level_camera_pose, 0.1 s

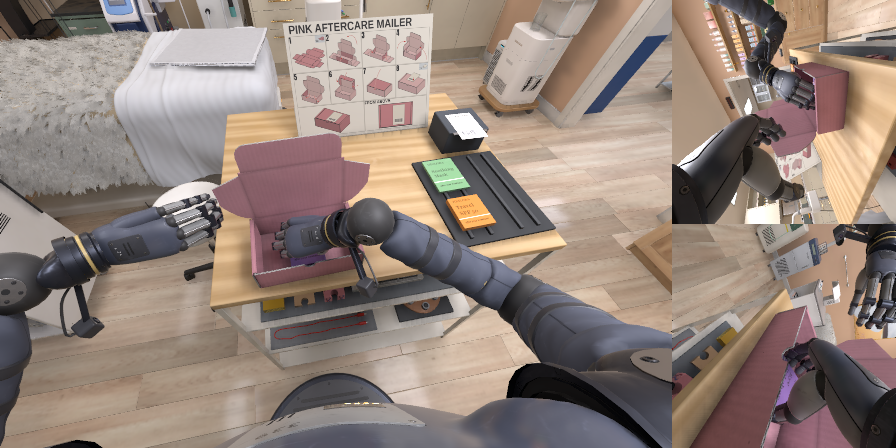R -67 509 307, -11 86 49, -98 0 -21, 70, tips 15 3 124, 20 88 125, 4 89 125, -12 83 122, -28 85 109. L -255 383 289, 12 45 89, -99 15 6, 78, tips 15 0 124, 21 -93 125, 4 -93 125, -13 -94 121, -28 -94 107. Base. Head -8 54. Camera 1411, 0 81 59, 100 0 0
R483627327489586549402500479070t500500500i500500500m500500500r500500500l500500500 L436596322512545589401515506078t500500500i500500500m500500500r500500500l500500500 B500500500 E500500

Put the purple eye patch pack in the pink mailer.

R483628327490587549402500479072t500498500i500502500m500502500r500502500l500502500 Lr500501500l499500500
